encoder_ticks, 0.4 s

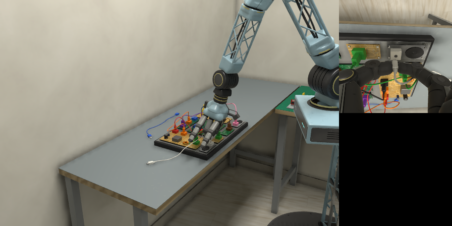R joints -27 27 -22 138 54 8 -111, 544 40 74, 21 -3 -98, 41 91 6, 4, tips 0 -16 157, 30 126 155, 0 12 160, -30 126 156. Torso joints 499. Base. Camera 443 1474 739, 18 -92 -36, -98 -19 -3
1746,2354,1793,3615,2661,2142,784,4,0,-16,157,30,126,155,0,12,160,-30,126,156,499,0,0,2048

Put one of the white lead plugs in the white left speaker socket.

1822,2363,1871,3618,2687,2109,747,0,0,6,142,30,125,156,0,-22,133,-30,126,156,499,0,0,2048
